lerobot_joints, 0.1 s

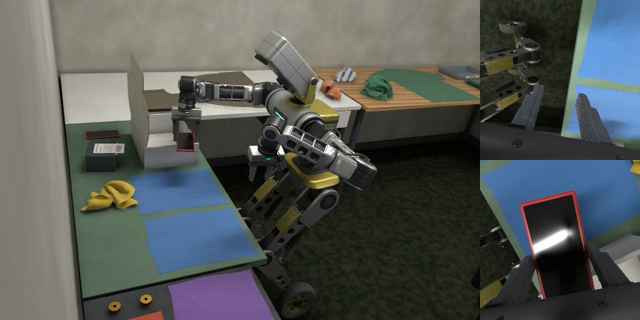R joints 86 20 -62 84 -94 101 -13, 491 -39 160, 7 25 -97, 97 -25 0, 70. L joints 129 79 -106 116 -61 99 -56, 334 305 182, -2 -23 -97, 99 -13 1, 43. Torso joints 298. Base. Camera 896 1301 895, -38 -78 -50, -92 37 11
{"right_j1.pos": 85.8, "right_j2.pos": 20.5, "right_j3.pos": -62.5, "right_j4.pos": 84.4, "right_j5.pos": -93.5, "right_j6.pos": 101.1, "right_j7.pos": -12.8, "right_grip.pos": 63, "left_j1.pos": 129.2, "left_j2.pos": 78.7, "left_j3.pos": -105.9, "left_j4.pos": 116.0, "left_j5.pos": -61.5, "left_j6.pos": 99.2, "left_j7.pos": -56.2, "left_grip.pos": 39, "t1.pos": 297.8, "forward.pos": 0.0, "left.pos": 0.0, "turn_left.pos": 0.0}

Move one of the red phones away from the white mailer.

{"right_j1.pos": 87.4, "right_j2.pos": 11.9, "right_j3.pos": -64.3, "right_j4.pos": 76.5, "right_j5.pos": -93.8, "right_j6.pos": 99.9, "right_j7.pos": -18.7, "right_grip.pos": 58, "left_j1.pos": 129.1, "left_j2.pos": 79.6, "left_j3.pos": -105.7, "left_j4.pos": 116.2, "left_j5.pos": -61.1, "left_j6.pos": 98.8, "left_j7.pos": -53.0, "left_grip.pos": 37, "t1.pos": 297.9, "forward.pos": 0.0, "left.pos": 0.0, "turn_left.pos": 0.0}
